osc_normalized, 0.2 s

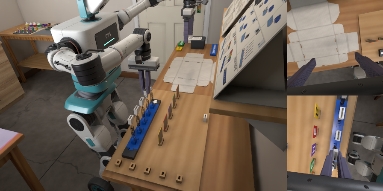R 366 -100 179, 0 -1 -100, -100 -4 0, 13. L 466 363 284, 0 0 -100, 0 -100 0, 128. Base. Camera 692 -838 700, -35 75 -56, 93 37 -8

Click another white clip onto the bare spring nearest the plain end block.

[-0.005, 0.019, -0.023, 0.000, 0.000, 0.000, 1.00, 0.000, 0.000, 0.000, 0.000, 0.000, 0.000, -1.00, 0.000, 0.000, 0.000]
